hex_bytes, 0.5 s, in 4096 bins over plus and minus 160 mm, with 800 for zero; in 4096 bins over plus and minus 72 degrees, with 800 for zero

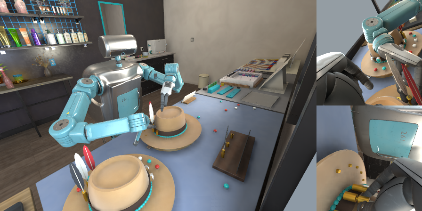R -54 431 645, 59 65 47, -58 -6 81, 0, tips 15 37 124, 16 58 125, 6 45 63. L 1 335 665, -22 96 -16, 6 18 98, 18, tips 15 -23 124, 15 -70 125, 6 -43 74. Base. Camera 1320, -3 44 90, 100 6 0

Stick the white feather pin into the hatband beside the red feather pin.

82C7FC835800800800F9F7F575682B7E68B283C800800800800800800800800800CE6800800800800800800800800800800800800
